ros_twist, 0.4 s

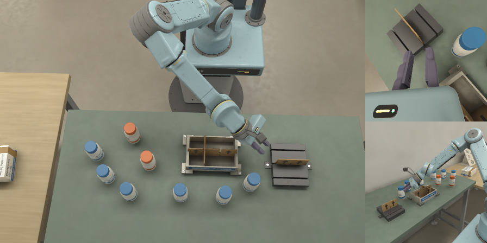R 579 154 133, 42 69 -58, 85 -52 0, 22. Camera 941 -65 1194, -39 -3 -92, -4 100 -2

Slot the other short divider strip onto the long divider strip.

twist: {linear: {x: 0.022, y: 0.119, z: 0.000}, angular: {x: 0.01, y: -0.01, z: 0.71}}
gripper: {position: 0.022}
